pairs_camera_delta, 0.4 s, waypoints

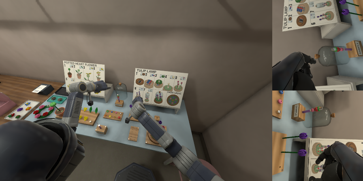R 42 119 713, 51 32 80, -56 -58 59, 19, tips 15 23 125, 15 71 126, 6 43 74, -10 41 66, -21 39 59. L -269 -6 735, -27 14 95, -90 30 -30, 72, tips 15 12 123, 16 -105 124, 6 -44 75, -10 -40 66, -22 -39 60. Base. Camera 1572, 0 -71 -71

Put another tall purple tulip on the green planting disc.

R: position x=-33 y=+9 z=+52 rotation rx=+0.8 ry=+11.6 rz=+10.8 grip=-1 thumb thumb_x=+0 thumb_y=+0 thumb_z=+0 index index_x=+0 index_y=+0 index_z=+0 middle middle_x=+0 middle_y=+0 middle_z=-1 ring ring_x=+0 ring_y=-1 ring_z=+0 little little_x=+0 little_y=+0 little_z=+0 | L: position x=+0 y=+0 z=+0 grip=-1 thumb thumb_x=+0 thumb_y=+0 thumb_z=+0 index index_x=+0 index_y=+0 index_z=+0 middle middle_x=+0 middle_y=+0 middle_z=+0 ring ring_x=+0 ring_y=+0 ring_z=+0 little little_x=+1 little_y=+0 little_z=+0 | base forward=+0 left=+0 turn_left=+0.0
